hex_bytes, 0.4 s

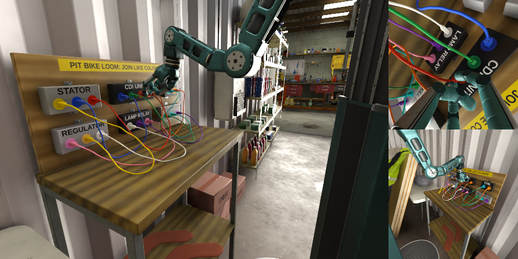R -185 69 795, -71 63 31, -58 -78 24, 21, tips 0 30 106, 11 6 150, -12 7 151. Base. Camera 267, 0 27 96, 100 2 0

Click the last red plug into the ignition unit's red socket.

7E287B8CD800800800F678008008008008008008008008007FC800800
